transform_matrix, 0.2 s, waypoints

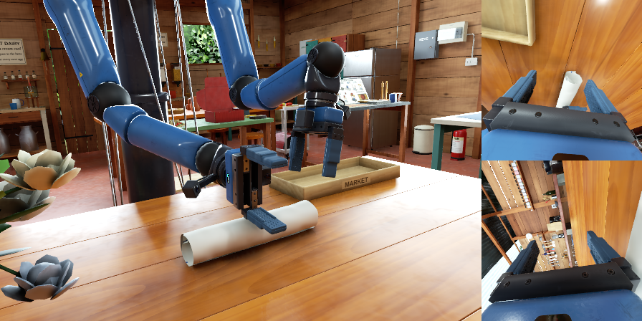R 673 1 111, 100 0 -7, -7 0 -100, 94. L 547 177 100, 9 -25 -96, 100 3 9, 94. Base. Camera 1090 -279 284, -86 46 -22, 48 88 -5
right matrix: 0.001 -0.068 0.998 0.673 -1.000 0.004 0.001 0.001 -0.004 -0.998 -0.068 0.111; gripper: 0.094
left matrix: -0.003 0.996 0.089 0.547 0.967 0.026 -0.253 0.177 -0.254 0.085 -0.963 0.100; gripper: 0.094
base: 0.000 0.000 0.000

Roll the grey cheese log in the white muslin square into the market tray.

right matrix: 0.001 -0.093 0.996 0.646 -1.000 0.000 0.001 0.001 -0.001 -0.996 -0.093 0.119
left matrix: -0.003 0.996 0.090 0.546 0.967 0.026 -0.252 0.176 -0.254 0.086 -0.963 0.101
